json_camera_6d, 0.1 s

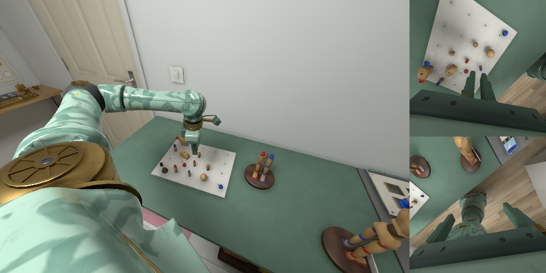R 336 142 119, -1 76 65, 67 48 -56, 110. L -40 55 594, 0 77 64, -6 64 -77, 13. Base. Head 48 40. Camera 588, 0 -76 -64
{"right": {"position": [0.336, 0.142, 0.119], "rotation": [0.743, -0.429, 0.514, 0.669, 0.483, -0.565], "gripper": 0.110}, "left": {"position": [-0.040, 0.055, 0.594], "rotation": [0.998, 0.038, -0.045, -0.058, 0.638, -0.768], "gripper": 0.013}, "base": [0.000, 0.000, 0.000], "head": [0.838, 0.700]}

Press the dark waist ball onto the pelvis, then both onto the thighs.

{"right": {"position": [0.336, 0.142, 0.119], "rotation": [0.743, -0.429, 0.513, 0.669, 0.482, -0.565], "gripper": 0.110}, "left": {"position": [-0.095, 0.076, 0.615], "rotation": [1.000, -0.006, 0.021, 0.020, 0.639, -0.769], "gripper": 0.013}, "base": [0.000, 0.000, 0.000], "head": [0.838, 0.700]}
